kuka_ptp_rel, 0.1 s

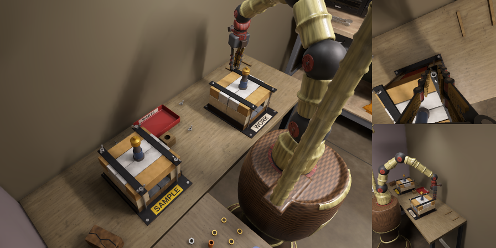R joints 27 16 30 83 1 51 167, 571 -274 183, 1 1 -100, -25 -97 -1, 18. Torso joints 276. Base. Camera -110 685 981, 50 -45 -74, -67 -74 0

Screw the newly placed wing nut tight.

PTP_REL {A1 -0.02, A2 0.03, A3 -0.03, A4 -0.03, A5 -0.02, A6 0.05, A7 0.03}
GRIP(45.9)
